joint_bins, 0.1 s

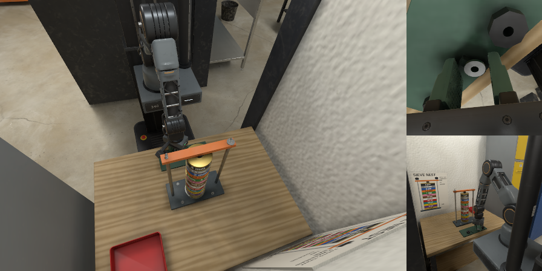R joints 0 38 127 0 15 44, 400 -1 29, 0 0 -100, -69 -72 0, 33. Torso joints 486. Base. Camera 852 -89 807, -52 25 -82, 33 94 8

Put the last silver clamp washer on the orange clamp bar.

128 128 128 128 128 128 1 128 128 128 128
